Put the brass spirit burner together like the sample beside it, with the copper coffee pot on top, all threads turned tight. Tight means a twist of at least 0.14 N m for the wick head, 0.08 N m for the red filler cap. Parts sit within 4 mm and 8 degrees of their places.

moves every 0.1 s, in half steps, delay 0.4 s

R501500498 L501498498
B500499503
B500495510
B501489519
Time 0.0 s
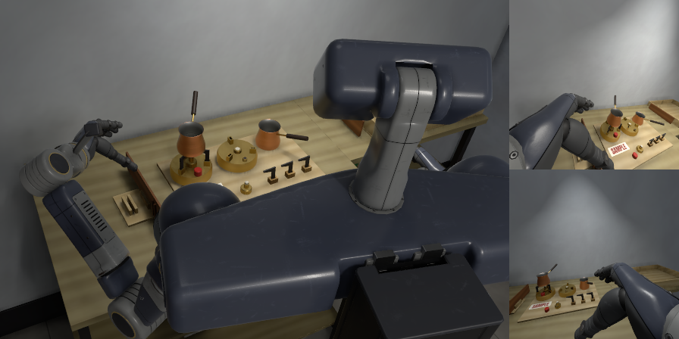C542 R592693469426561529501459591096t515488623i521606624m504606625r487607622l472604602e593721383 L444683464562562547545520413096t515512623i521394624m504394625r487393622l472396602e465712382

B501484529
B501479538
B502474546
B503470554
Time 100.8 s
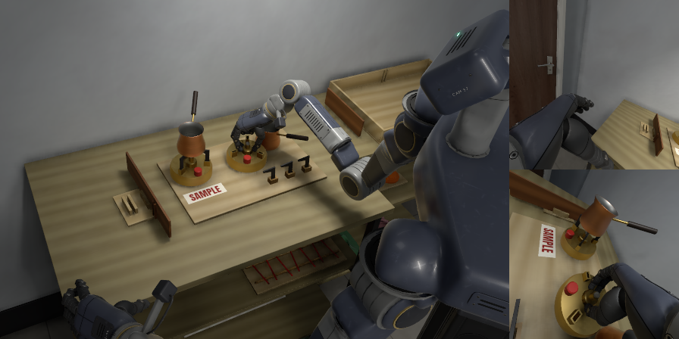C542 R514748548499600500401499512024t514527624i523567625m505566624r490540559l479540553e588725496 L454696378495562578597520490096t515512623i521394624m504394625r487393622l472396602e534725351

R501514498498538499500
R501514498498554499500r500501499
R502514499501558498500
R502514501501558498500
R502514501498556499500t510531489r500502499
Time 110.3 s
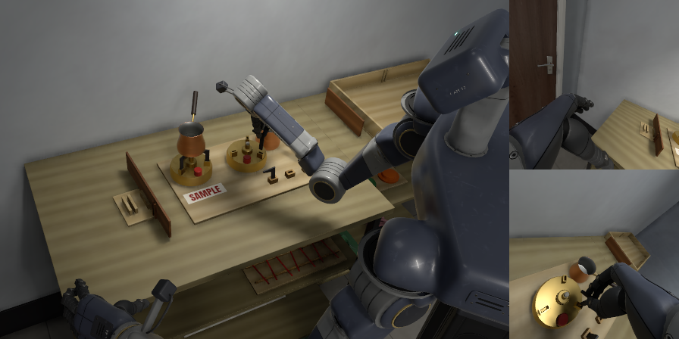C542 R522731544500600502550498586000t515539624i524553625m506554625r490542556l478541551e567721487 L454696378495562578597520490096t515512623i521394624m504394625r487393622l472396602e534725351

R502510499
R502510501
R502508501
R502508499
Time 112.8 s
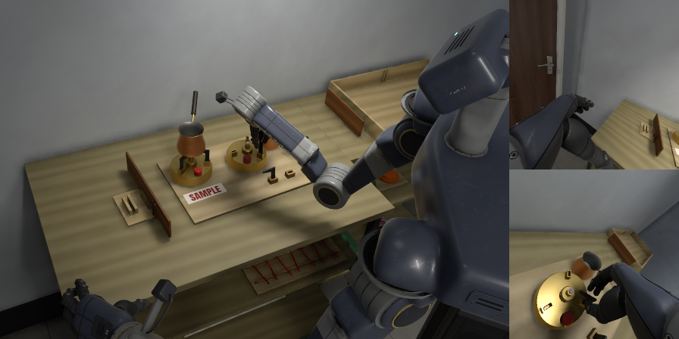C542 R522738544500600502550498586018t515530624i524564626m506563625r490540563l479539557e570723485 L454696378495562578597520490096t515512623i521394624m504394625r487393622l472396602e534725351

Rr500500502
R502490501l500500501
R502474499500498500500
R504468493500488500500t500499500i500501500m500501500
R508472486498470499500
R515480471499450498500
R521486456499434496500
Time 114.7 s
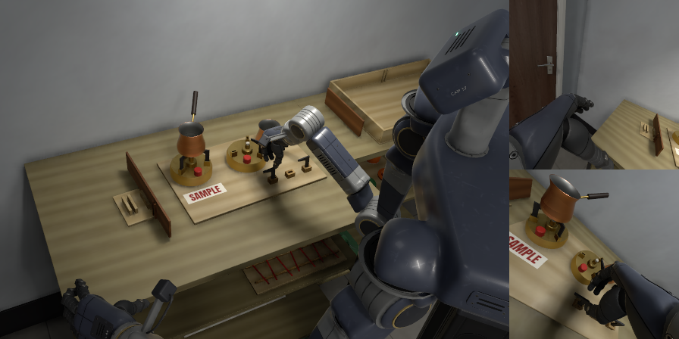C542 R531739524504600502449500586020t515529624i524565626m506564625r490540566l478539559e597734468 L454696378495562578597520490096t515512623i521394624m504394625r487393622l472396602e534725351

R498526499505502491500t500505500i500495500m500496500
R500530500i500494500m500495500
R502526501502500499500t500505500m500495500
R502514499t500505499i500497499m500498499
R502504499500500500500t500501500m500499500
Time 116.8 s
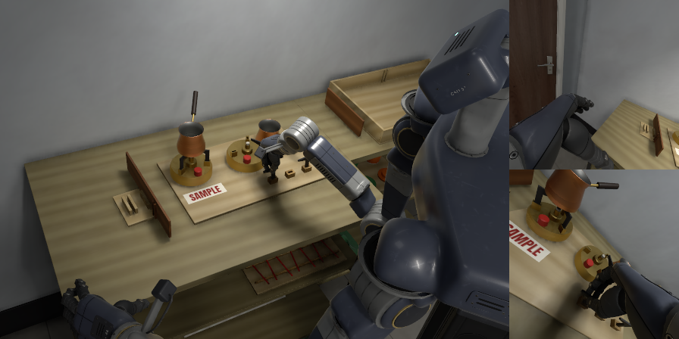C542 R531746524509599505450500587000t515540624i524554625m506554625r490540561l479540555e599734466 L454696378495562578597520490096t515512623i521394624m504394625r487393622l472396602e534725351

R502464501
R499442502500494500500r499501499l500501498
R498426506500488500500
R492412520498476501500
R483408537495462503500r500501499
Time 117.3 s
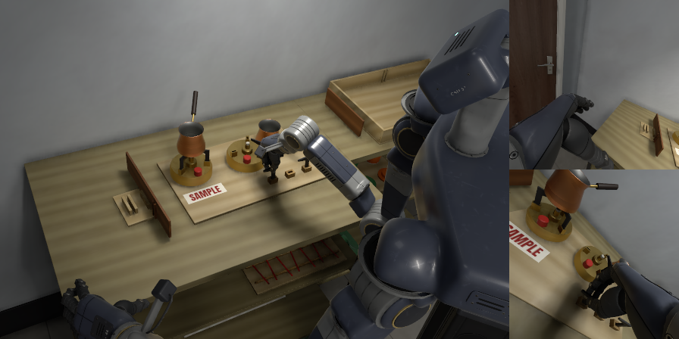C542 R531744525509599505450500587000t515540624i523554625m506554625r490541558l479540553e597734468 L454696378495562578597520490096t515512623i521394624m504394625r487393622l472396602e534725351

R471428562495448503500
R459456582495436503500e457458589
R454488591494428505500e475458584
R455516593494428505500
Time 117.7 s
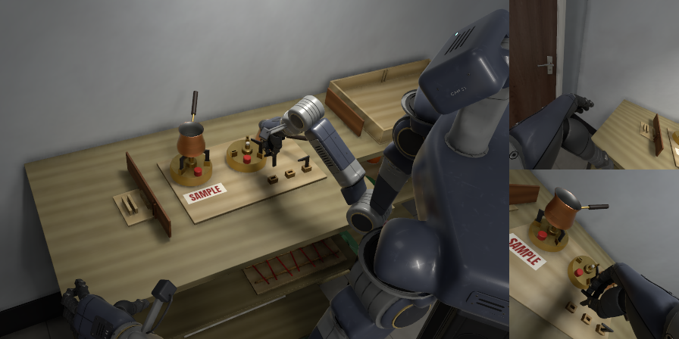C542 R529726528507600505438500579000t515540624i523554625m506554625r490541557l478541551e585730480 L454696378495562578597520490096t515512623i521394624m504394625r487393622l472396602e534725351

R461534580494436505500
R468540564495448503500
R480536540498460501500
R490528520498472501500
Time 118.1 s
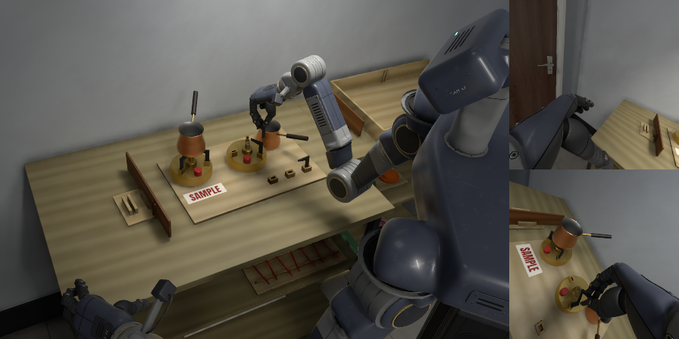C542 R520719546503600503408502539000t515540624i523554625m506554625r490542556l478541551e578721499 L454696378495562578597520490096t515512623i521394624m504394625r487393622l472396602e534726351

R498516506
hold
R501500498502500501500
R501500498
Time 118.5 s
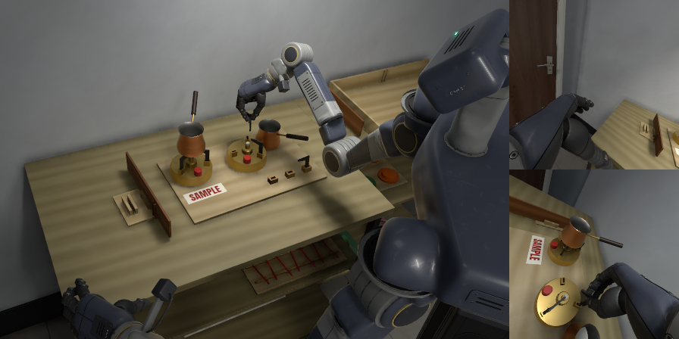C542 R513727558501600500400501503000t515540624i523554625m506554625r490542556l478541551e576714507 L454696378495562578597520490096t515512623i521394624m504394625r487393622l472396602e534725351

hold
hold
hold
R502502499499498502500
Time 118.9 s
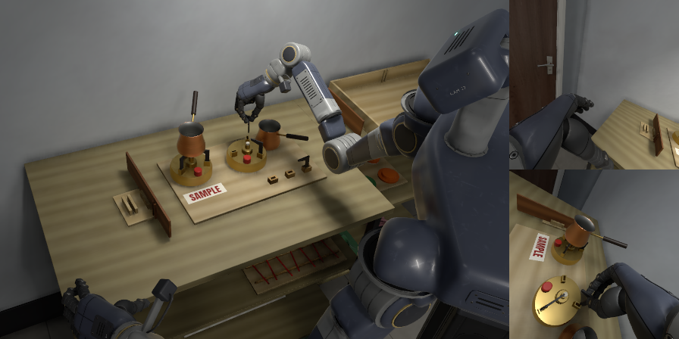C542 R513728558501600500400501500000t515540624i523554625m506554625r490542556l478541551e576714507 L454696378495562578597520490096t515512623i521394624m504394625r487393622l472396602e534725351

R502506499499498504500t501512496r500501499
R504508499499498504500
R504508499499498504500
R502508499
R502510499
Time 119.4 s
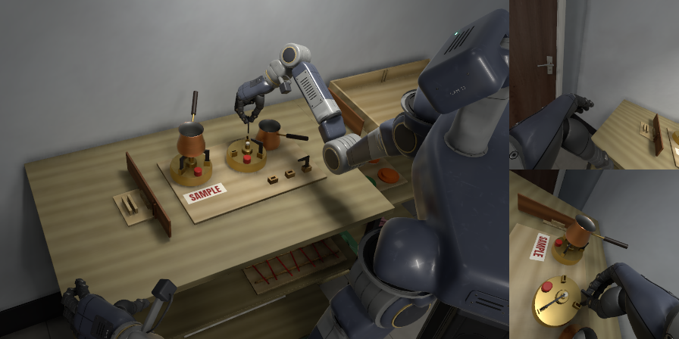C542 R513729558500600500400500499000t515540624i523554625m506554625r490542556l478541551e577714507 L454696378495562578597520490096t515512623i521394624m504394625r487393622l472396602e534725351

R501510498
R501510498
R502508499
R502508501
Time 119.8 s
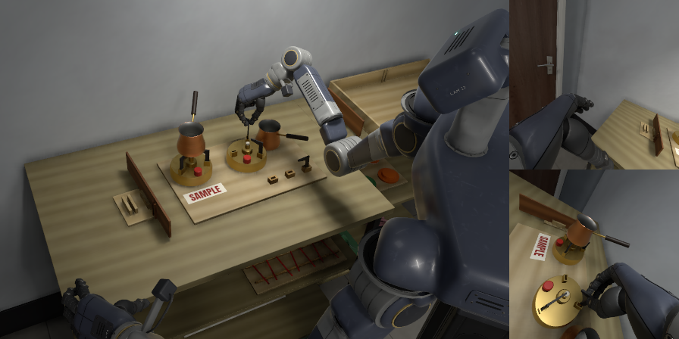C542 R513731558498600499400498498000t515540624i523554625m506554625r490543556l478541551e577715506 L454696378495562578597520490096t515512623i521394624m504394625r487393622l472396602e534725351

R502508501
R502510499
R502510499
R501508498
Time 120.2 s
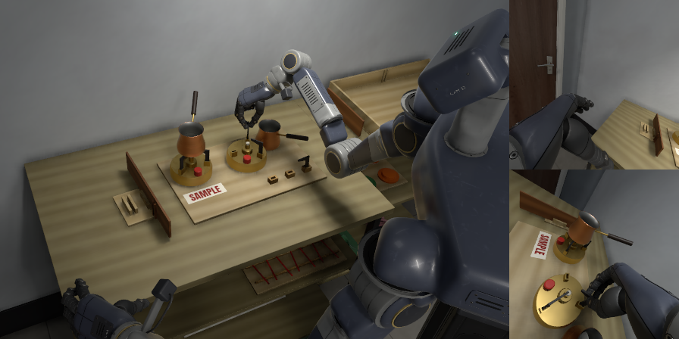C542 R513734558498600499400498498000t515540624i523554625m506554625r490543556l478541551e578716505 L454696378495562578597520490096t515512623i521394624m504394625r487393622l472396602e534725351

R501508498
R502510499
R502508499
hold
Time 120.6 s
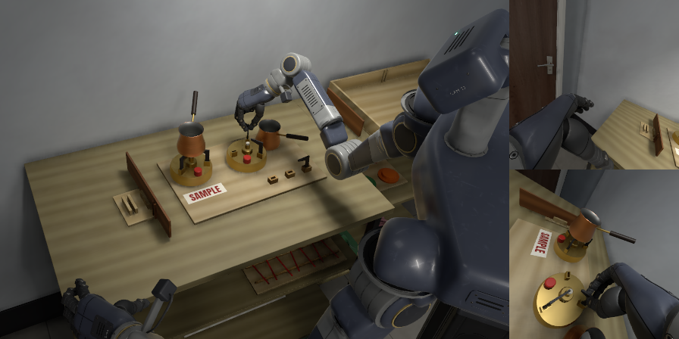C542 R513736558498600499400498498000t515540624i523554625m506554625r490543556l478541551e578717505 L454696378495562578597520490096t515512623i521394624m504394625r487393622l472396602e534725351

hold
Rt500506498i499496499m500497499
Rt500501500i500499500m500499500
Rt500498500i500502500m500502500
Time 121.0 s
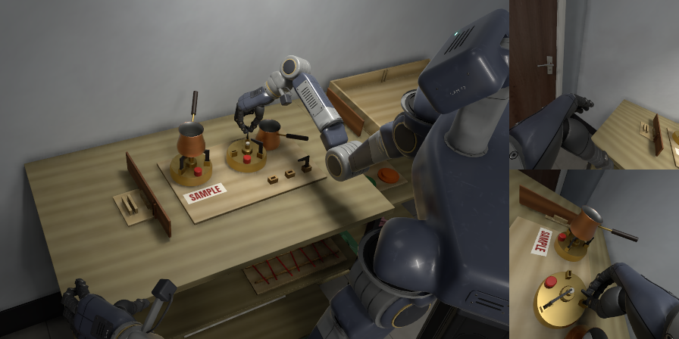C542 R513738558498600500400498498000t515540624i523554625m506554625r490543556l478541551e579717504 L454696378495562578597520490096t515512623i521394624m504394625r487393622l472396602e534725351

Rt500497500i500503500m500503500
Rt500497500i500504500m500504500
Rt500494500i500507500m500507500r500499502l500499501
Rt500494500m500506500r500498506l500498505
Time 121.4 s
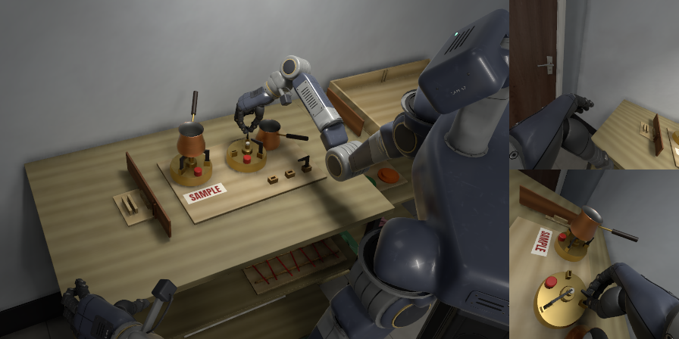C542 R513738558498600500400498498002t515538624i523555625m506555626r490543556l478541551e579717504 L454696378495562578597520490096t515512623i521394624m504394625r487393622l472396602e534725351

Rr500498506
Rr500497504
Rr500500504l501500502
hold
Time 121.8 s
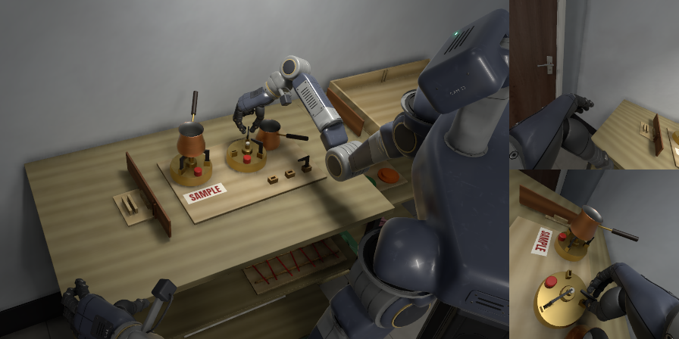C542 R513738558498600499400498498014t515533624i523562625m506561625r490542558l478540552e579717504 L454696378495562578597520490096t515512623i521394624m504394625r487393622l472396602e534725351

Rr500501503l501500502
Rr500500502l500500502
hold
Rl500500502
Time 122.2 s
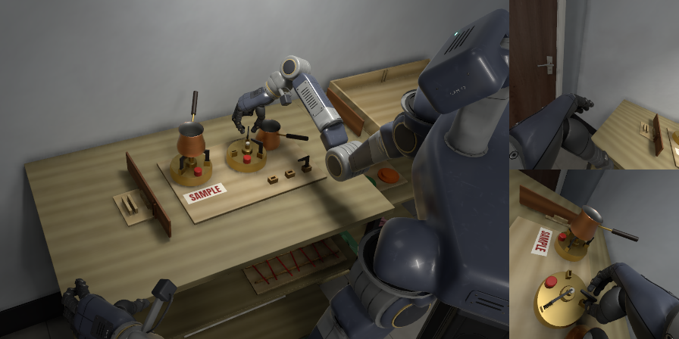C542 R513738558498600500400498498018t515531624i523563625m506563625r490540564l479539557e579717504 L454696378495562578597520490096t515512623i521394624m504394625r487393622l472396602e534725351

R502490501
R502474499500498500500
R507466496498486499500
R514472494496468499500
R522482490496452499500t500499500i500501500m500502500
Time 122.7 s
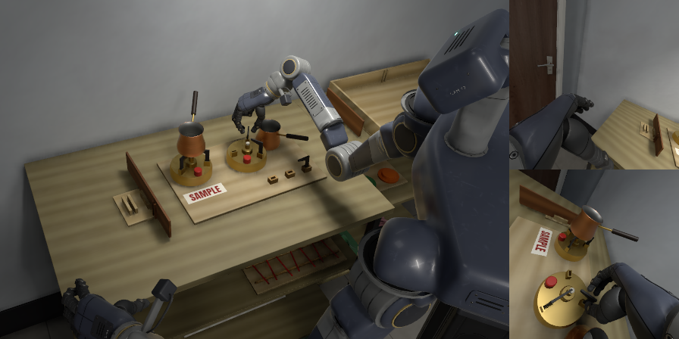C542 R513737558498600499400498498018t515531624i523563625m506563625r490540566l479539559e578717504 L454696378495562578597520490096t515512623i521394624m504394625r487393622l472396602e534725351

R532490484494444498500
R539492480494442498500
R544494480495444496500
R542496479495448496500
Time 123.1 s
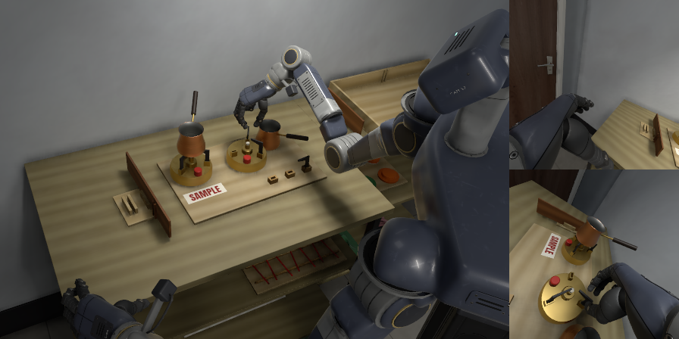C542 R516732557499600497403499475018t515530624i523563625m506563625r490540566l479539560e577712510 L454696378495562578597520490096t515512623i521394624m504394625r487393622l472396602e534725351

R537498482497452497500e515480525
R532500483499456498500e541476537
R534500483497458495500e559466547
R539502480497456495500e559456547
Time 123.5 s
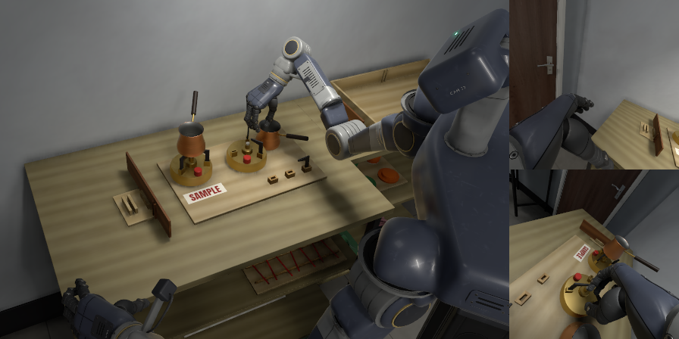C542 R525731552503600494422499437020t515530624i523564625m506565626r490540566l479539560e578707515 L454696378495562578597520490096t515512623i521394624m504394625r487393622l472396602e534725351

R542504479497452495500e553448545
R545506476497446495500e546440543
R547508475497444495500e537436538
R547508476497444495500e527438529
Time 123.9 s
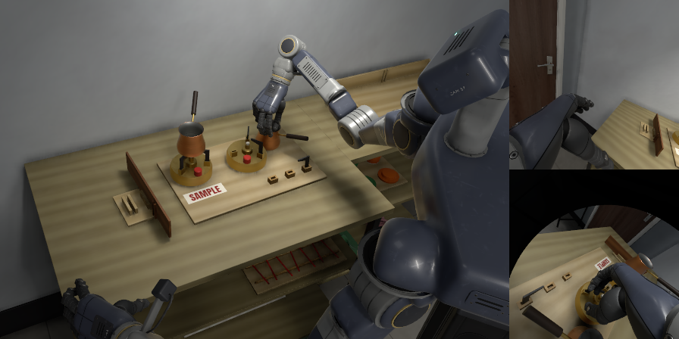C542 R532731549509599495448500414020t515530624i523564625m506565626r490540566l479539560e589700524 L454696378495562578597520490096t515512623i521394624m504394625r487393622l472396602e534726350

R547510476500444494500e516444524
R545512476500442494500e509452517
R542516477500442494500e505460512
R539520482502444494500e499460510
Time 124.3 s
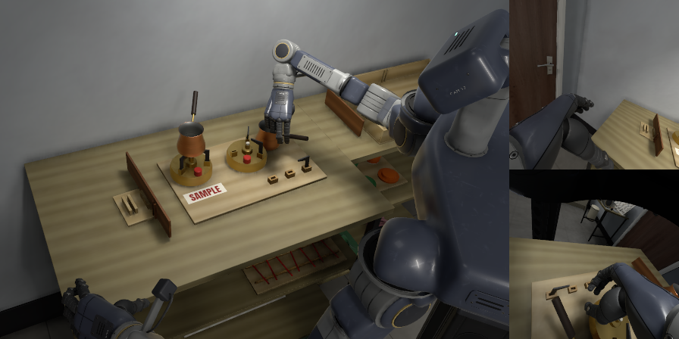C542 R543733544514599498488500401020t515530624i523564625m506565626r490540566l479539560e599687533 L454696378495562578597520490096t515512623i521394624m504394625r487393622l472396602e534725350

R531522486501450496500e493458510
R522520490501462496500e489464507
R512514495501476498500e486478504
R505506497e491492502
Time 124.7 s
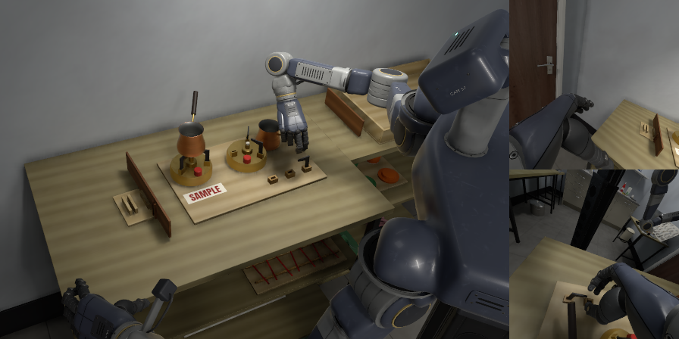C542 R552737540518598506532500405020t515530624i523564625m506565626r490540566l479539560e601677536 L454696378495562578597520490096t515512623i521394624m504394625r487393622l472396602e534725351

Re496498501
hold
hold
R502510501501502496500e485496500
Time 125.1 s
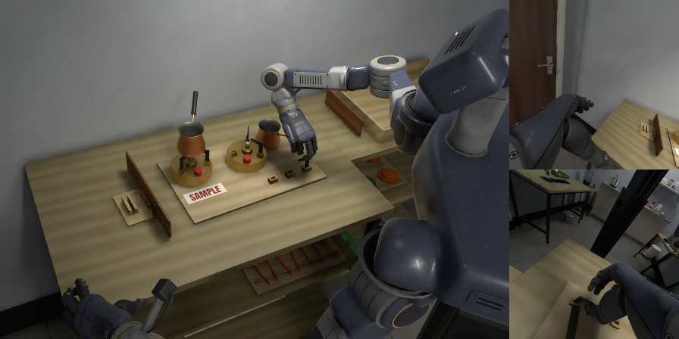C542 R555740539518598510551500414020t515530624i523564625m506565626r490540566l479539560e600672537 L454696378495562578597520490096t515512623i521394624m504394625r487393622l472396602e534725351

R501522502502502494500t500504500i500496500m500495500e477494499
R501526502503502497500t500505500i500495500e484498499
R504522501m500495500
R504512499i500499499m500498499
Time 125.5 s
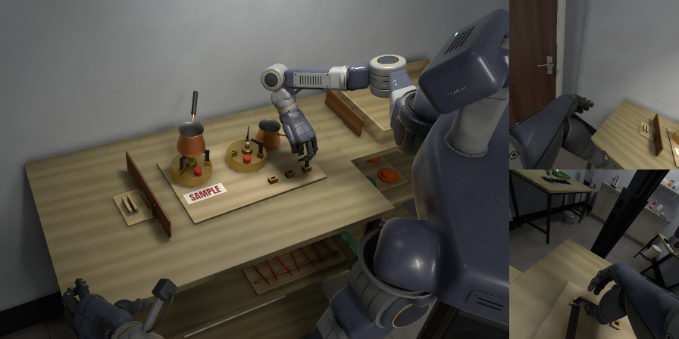C542 R555741539519598510550499413020t515530624i523564625m506565626r490540566l479539560e599671537 L454696378495562578597520490096t515512623i521394624m504394625r487393622l472396602e534725351

R502502499500500500500t501507498i500497499m500496498r500500498l500500498
R502500499t500501500i500499500m500499500r499500500l501500500
Rt501505499i500497500m500497500r500500499l500500499
Rt500501501i500497501m500497501r500500501l500500501
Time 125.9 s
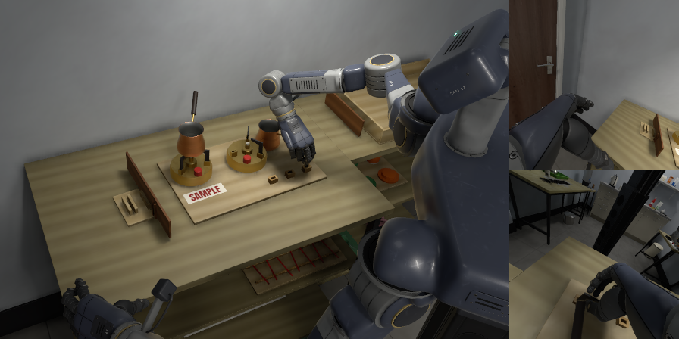C542 R556746539521597511549500413010t515534624i523559625m506559625r490540566l479539560e597671537 L454696378495562578597520490096t515512623i521394624m504394625r487393622l472396602e534726350

Rt500502501m500496501
Rt499498501i500496500m500496500
Rt499500500i500495500
Rt500507498i500498499m500498498
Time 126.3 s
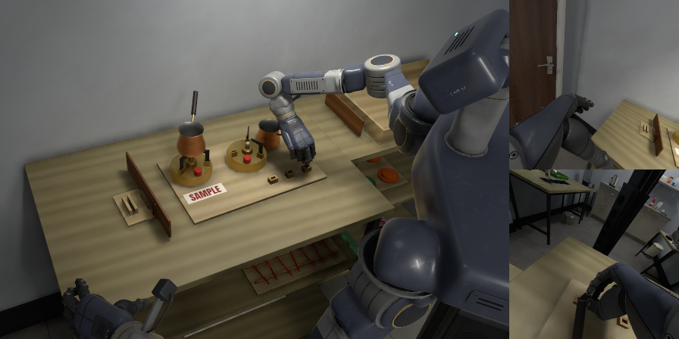C542 R556746539521597511549500413003t516538624i523557625m506556625r490540565l478539559e597672537 L454696378495562578597520490096t515512623i521394624m504394625r487393622l472396602e534726350

Rt502514495i499497498m500497497r500500497l501500497
Rt502517494i499496497m500495497
Rt502514494i499494497r500500497
Rt501512495i498493497m500493497r500500497l501500498
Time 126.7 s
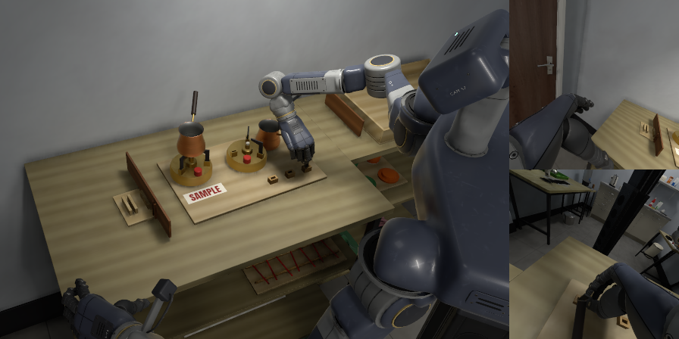C542 R556746539521597511549500413002t515537625i524553626m506553625r490540566l478539560e597672537 L454696378495562578597520490096t515512623i521394624m504394625r487393622l472396602e534726350

Rl501500498
Rm499493497r500500497l500500498
Rt502513496r500500497l500500498
R501496498
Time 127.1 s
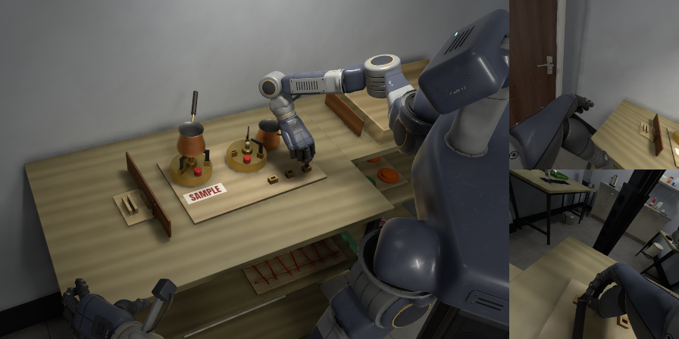C542 R556746539521597511549500413000t515540624i524554625m507554625r490540562l479539556e597672537 L454696378495562578597520490096t515512623i521394624m504394625r487393622l472396602e534726350

R501482498i499493498r500501498l500501498e495480503
R501470496500504500500e499464504
R500468492500520500500e510474503
R500474487499538502500r499501499l500501499e522492502
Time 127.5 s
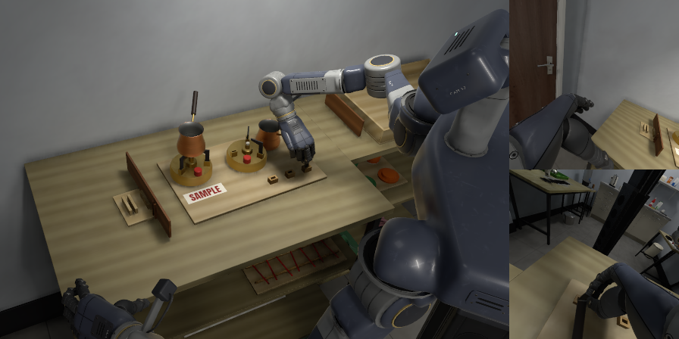C542 R556746539521597511549499413000t515540624i523555625m506554625r490540559l479539554e597672537 L454696378495562578597520490096t515512623i521394624m504394625r487393622l472396602e534726350

R492478485499556502500e529502502
R481480486499566502500e534508500
R476482491499566502500m500494497r500501499l500501499e532506499
R475484493499560502500
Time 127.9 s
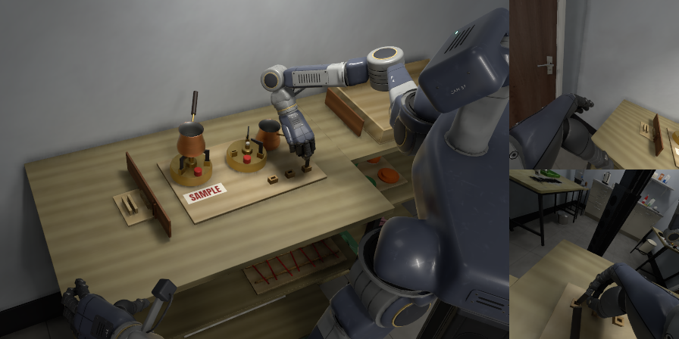C542 R555740538522597508535500406000t515540624i523555625m506554625r490541558l479541552e599666538 L454696378495562578597520490096t515512623i521394624m504394625r487393622l472396602e534725351

R480488496499544502500
R489492497500528500500
R494496498502514501500
R499498498
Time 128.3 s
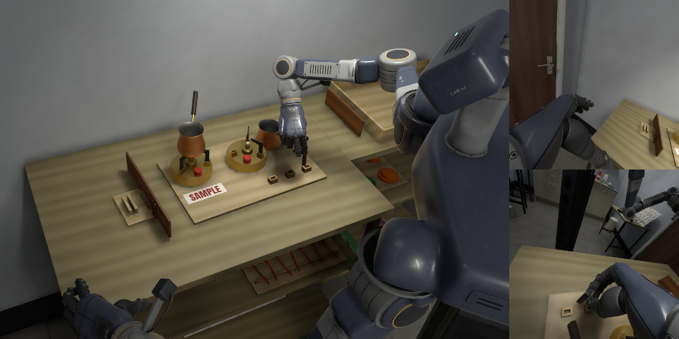C542 R550736535522597497487500401000t516540624i523555625m507554625r490542556l478542551e607668537 L454696378495562578597520490096t515512623i521394624m504394625r487393622l472396602e534726350

hold
hold
hold
hold
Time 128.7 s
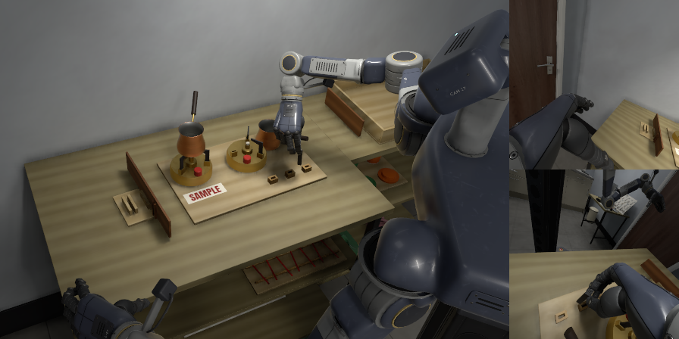C542 R548735535521598494474500404000t516540624i523555625m507554625r490542556l478542551e609668537 L454696378495562578597520490096t515512623i521394624m504394625r487393622l472396602e534726350

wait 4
Re504528495
Re502546492
Re501548490
Re499544489
hold
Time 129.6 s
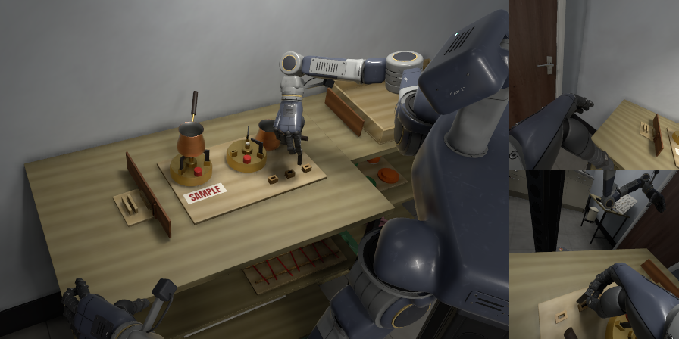C542 R548735535521598494474500403000t516540624i523555625m507554625r490542556l478542551e610671537 L454696378495562578597520490096t515512623i521394624m504394625r487393622l472396602e534726350

hold
hold
R495494496500512500500
R486492498500528500500
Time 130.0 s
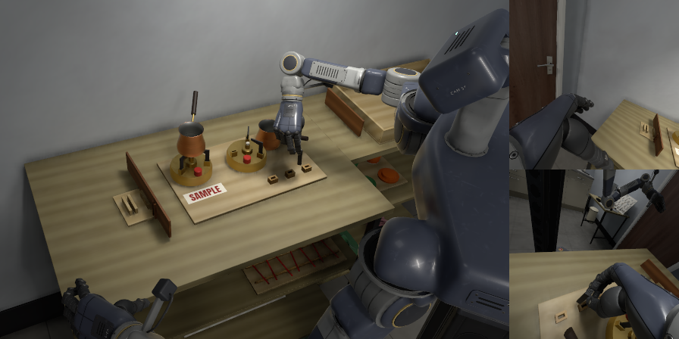C542 R548735535521598494474500403000t516540624i523555625m507554625r490542556l478542551e610679535 L454696378495562578597520490096t515512623i521394624m504394625r487393622l472396602e534725351

R475490499499546502500
R465486500501562502500e531508493
R458484500501574502500e540506491
R453482503501580502500e541508489
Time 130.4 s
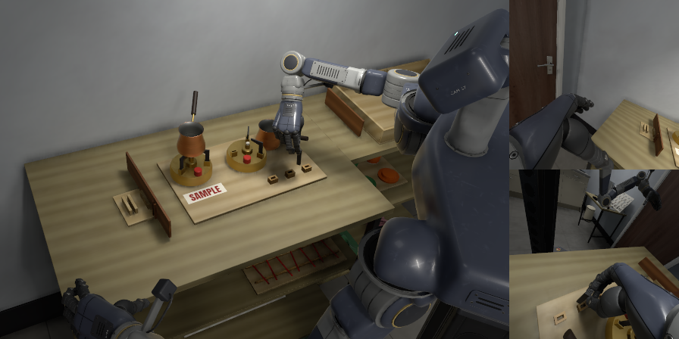C542 R547734535521598492464500407000t516540624i523555625m507554625r490542556l478542551e611680534 L454696378495562578597520490096t515512623i521394624m504394625r487393622l472396602e534725351

R449482503501582502500e537510488
R449484503504582501500e534504489
R448486505504582501500e527494493
R448486507504582501500e519482499
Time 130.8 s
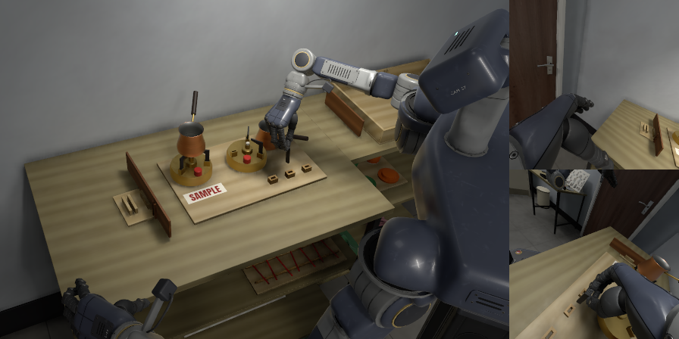C542 R537731535513598484421500438000t516540624i523555625m507554625r490542556l478542551e620682532 L454696378495562578597520490096t515512623i521394624m504394625r487393622l472396602e534726350

R452488508502578501500e502474507
R454490507502574501500e491478510
R454492507502574501500e469512505
R453494511502578499500e451538502
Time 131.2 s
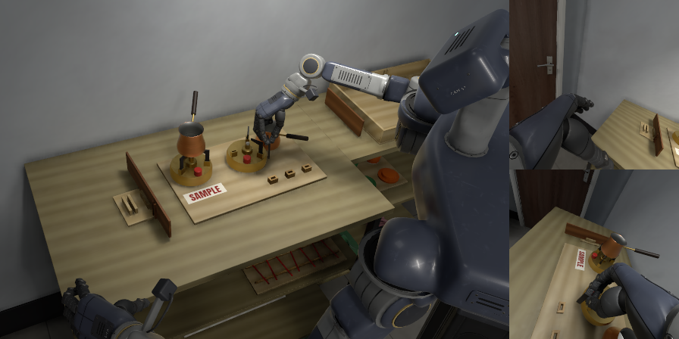C542 R525728537501598481400501497000t516540624i523555625m507554625r490542556l478542551e625680531 L454696378495562578597520490096t515512623i521394624m504394625r487393622l472396602e534725350

R454496515502578499500
R459500519502574499500
R470502518502560501500
R483504516502542501500
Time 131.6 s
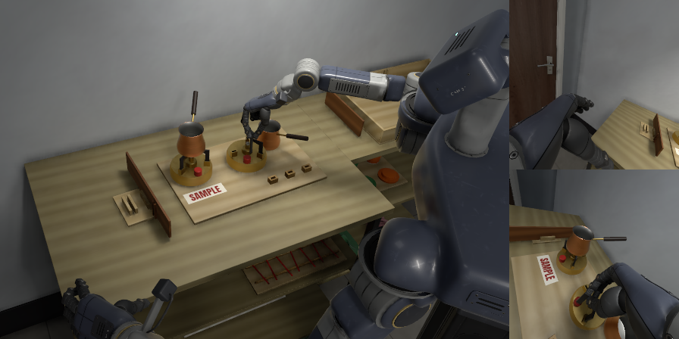C542 R514727539492598485414501552000t516540624i523555625m507554625r490542556l478542551e620681532 L454696378495562578597520490096t515512623i521394624m504394625r487393622l472396602e534726350

R493504508502524499500
hold
R502500501500502500500
hold
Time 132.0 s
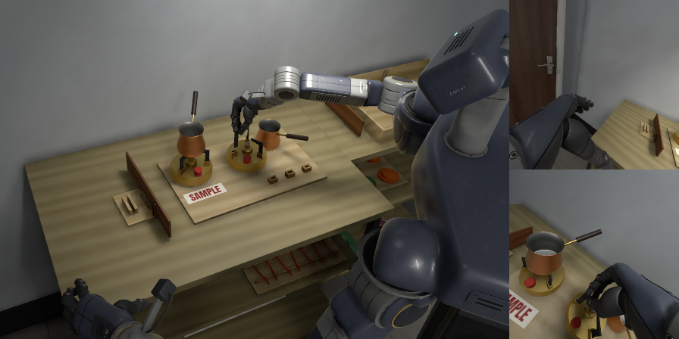C542 R506727543486599490443500582000t516540624i523555625m507554625r490542556l478542551e609684533 L454696378495562578597520490096t515512623i521394624m504394625r487393622l472396602e534726350

hold
R502500499
R502506499504498501500
R502508499506496502500
R502508499504496501500
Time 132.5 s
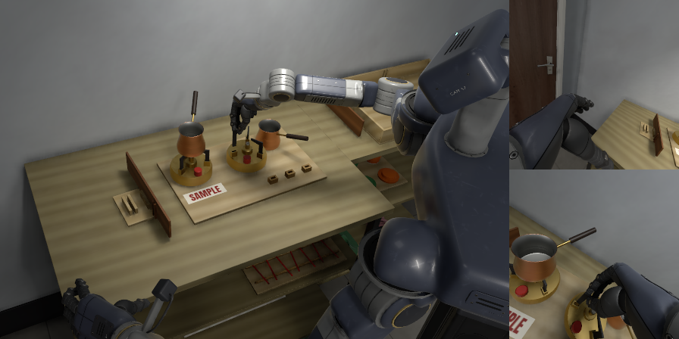C542 R506728544486599492449500586000t516540624i523555625m507554625r490542556l478542551e606685533 L454696378495562578597520490096t515512623i521394624m504394625r487393622l472396602e534726350

R502508499
R502508499
R502508499e498498501
R502510499
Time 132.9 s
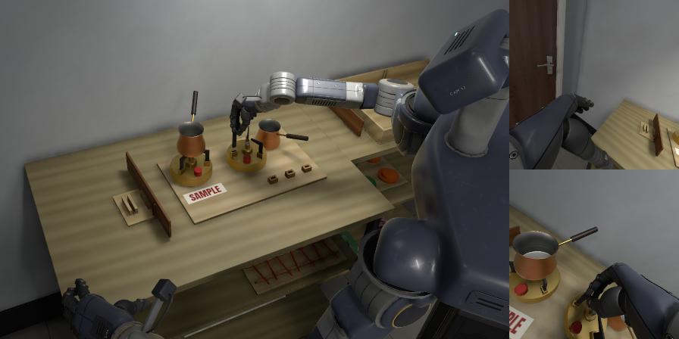C542 R506730544485599494447497585000t516540624i523555625m507554625r490542556l478542551e607686533 L454696378495562578597520490096t515512623i521394624m504394625r487393622l472396602e534726350

R502508501
R502508501
R502508499
R501508498
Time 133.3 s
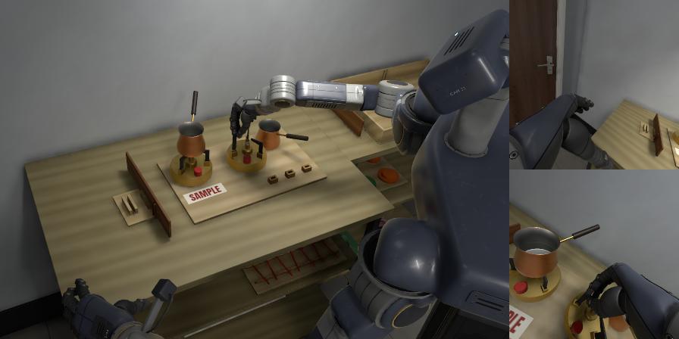C542 R506732544486599494447497585000t516540624i523555625m507554625r490542556l478542551e607686533 L454696378495562578597520490096t515512623i521394624m504394625r487393622l472396602e534726350

R501508498
R501508498
R502508499t502514495i499494498m499495498r500501499
R502508499
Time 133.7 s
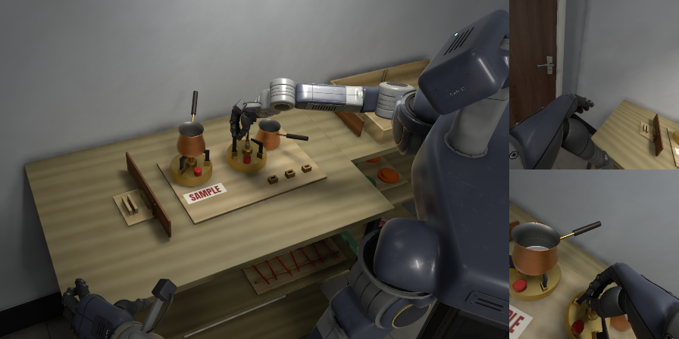C542 R506734544485599494447497585000t516540624i523555625m507554625r490542556l478542551e607687532 L454696378495562578597520490096t515512623i521394624m504394625r487393622l472396602e534726350

R502508499
R502508499
R502506499
R501502498
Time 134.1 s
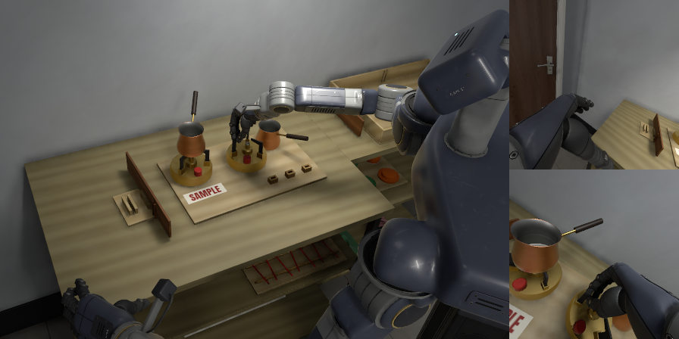C542 R506736544485599494447497585000t516540624i524555626m506554625r490543556l478542551e607689532 L454696378495562578597520490096t515512623i521394624m504394625r487393622l472396602e534726350

hold
hold
Rt502512495i499493497
Rt501506498i499497499m500497499
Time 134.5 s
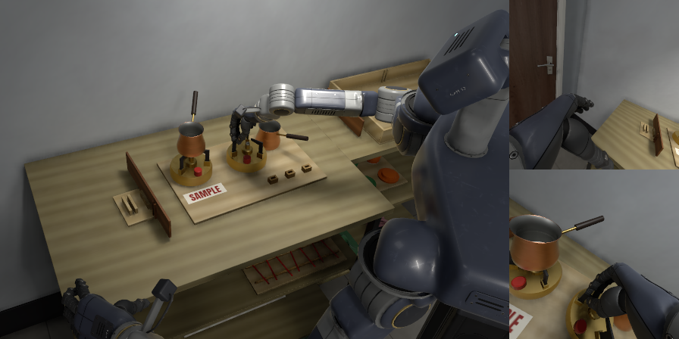C542 R506737544485599494447497585000t516540624i524555626m506554625r490543556l478542551e607689531 L454696378495562578597520490096t515512623i521394624m504394625r487393622l472396602e534726350

R502502499t500499500i500501500m500501500
Rt500499500i500502500m500502500
Rt500498500i500503500m500503500
Rt500497500i500504500m500504500
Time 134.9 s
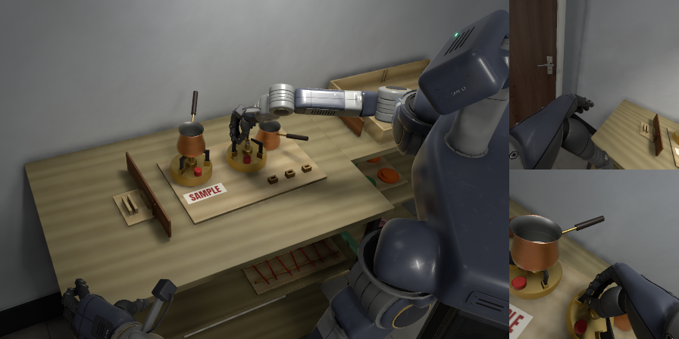C542 R506737544485599494447497585000t516540624i524555625m506554625r490543556l478542551e607689531 L454696378495562578597520490096t515512623i521394624m504394625r487393622l472396602e534726350

Rt500492500i500507500m500507500r500498502l500499502
Rt500493500r500499503l500499503
Ri500503500r500498507l501498506
Rl501499503
